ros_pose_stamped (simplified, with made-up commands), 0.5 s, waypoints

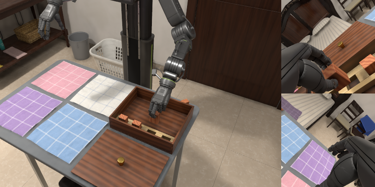R 532 -44 333, 0 0 -100, 100 0 0, 81, tips 13 -10 103, 18 89 104, 3 90 105, -11 90 102, -24 88 86. L 574 474 124, 23 0 -97, -97 -2 -23, 20, tips 11 -24 104, 19 -56 105, 5 -56 105, -8 -35 47, -18 -35 43. Base. Camera 1212 767 848, -65 -37 -66, -49 87 0
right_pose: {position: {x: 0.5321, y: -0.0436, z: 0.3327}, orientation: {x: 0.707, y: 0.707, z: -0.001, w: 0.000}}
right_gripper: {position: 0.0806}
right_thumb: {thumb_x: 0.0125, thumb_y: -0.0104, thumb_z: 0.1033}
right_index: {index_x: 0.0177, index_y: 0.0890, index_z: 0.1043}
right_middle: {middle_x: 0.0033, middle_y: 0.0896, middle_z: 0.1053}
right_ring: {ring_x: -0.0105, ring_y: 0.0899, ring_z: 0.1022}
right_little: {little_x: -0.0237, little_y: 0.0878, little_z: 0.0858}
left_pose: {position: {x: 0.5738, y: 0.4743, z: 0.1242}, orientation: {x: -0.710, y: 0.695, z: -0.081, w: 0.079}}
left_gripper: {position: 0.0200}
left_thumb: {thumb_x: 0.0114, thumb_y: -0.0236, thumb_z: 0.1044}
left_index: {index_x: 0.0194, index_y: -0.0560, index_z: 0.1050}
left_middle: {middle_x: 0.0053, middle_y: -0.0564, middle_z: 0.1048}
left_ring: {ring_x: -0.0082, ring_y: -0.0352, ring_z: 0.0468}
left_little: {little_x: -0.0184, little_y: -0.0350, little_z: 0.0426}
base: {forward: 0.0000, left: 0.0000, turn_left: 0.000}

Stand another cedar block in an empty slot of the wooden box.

right_pose: {position: {x: 0.5320, y: -0.0436, z: 0.3327}, orientation: {x: 0.707, y: 0.707, z: -0.001, w: 0.000}}
left_pose: {position: {x: 0.5945, y: 0.4738, z: 0.0930}, orientation: {x: -0.709, y: 0.696, z: -0.082, w: 0.079}}
left_gripper: {position: 0.0054}
left_thumb: {thumb_x: 0.0125, thumb_y: -0.0360, thumb_z: 0.1012}
left_index: {index_x: 0.0187, index_y: -0.0500, index_z: 0.1035}
left_middle: {middle_x: 0.0053, middle_y: -0.0512, middle_z: 0.1031}
left_ring: {ring_x: -0.0083, ring_y: -0.0349, ring_z: 0.0470}
left_little: {little_x: -0.0181, little_y: -0.0350, little_z: 0.0425}
base: {forward: 0.0001, left: 0.0000, turn_left: 0.000}
